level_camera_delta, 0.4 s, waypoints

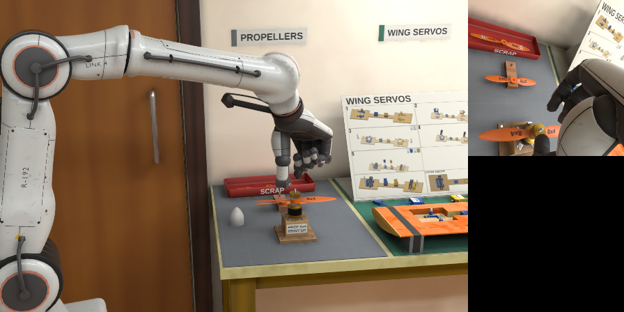R 122 392 1051, 1 100 -1, 49 0 87, 25, tips 23 34 154, 24 99 156, 9 62 105, -14 57 94, -30 56 85. Camera 517, -1 29 96, 100 3 0

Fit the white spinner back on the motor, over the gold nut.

R476496512500551500501t500499500i500501500m500500500r500500500l500500500
